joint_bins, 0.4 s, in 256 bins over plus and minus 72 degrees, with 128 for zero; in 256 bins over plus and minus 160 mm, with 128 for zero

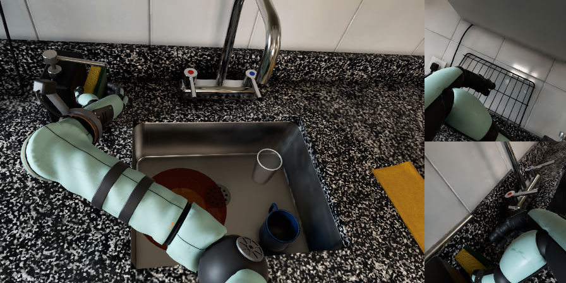R joints 55 26 -49 88 141 97 -48, 655 -110 291, 88 35 -33, 31 -93 -18, 43, tips 13 12 104, 18 67 105, 3 67 105. L joints 1 15 -7 141 13 -47 97, 443 173 378, 71 -70 -13, -69 -64 -34, 81, tips 13 10 103, 18 -89 104, 3 -89 105. Torso joints 310. Camera 201 -205 737, 58 -20 -79, -13 -98 15

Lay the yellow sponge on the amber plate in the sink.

127 121 127 116 126 119 135 137 128 128 128 128 128 128 128 128 128 128 128 128 128 128 128 128 255 128 128 128 128 128 128 128 128 128 128
